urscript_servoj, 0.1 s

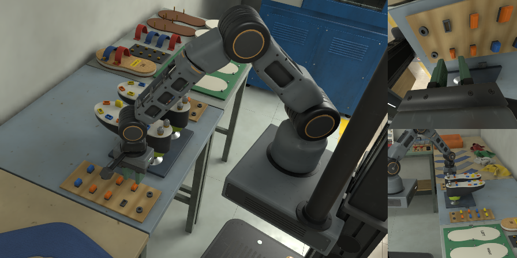R joints -42 40 103 0 38 121, 403 306 71, -1 -1 -100, 98 19 -1, 26. Torso joints 546. Base. Camera -41 811 830, 36 -67 -65, -83 -55 10
servoj([-0.7278, 0.7025, 1.7897, -0.0012, 0.6643, 2.1116])
rq_move(184)
set_torso([0.546])
set_base([0.000, 0.000, 0.0000])

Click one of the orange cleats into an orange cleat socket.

servoj([-0.7278, 0.7290, 1.7852, 0.0014, 0.6382, 2.1065])
set_base([0.000, 0.000, -0.0002])
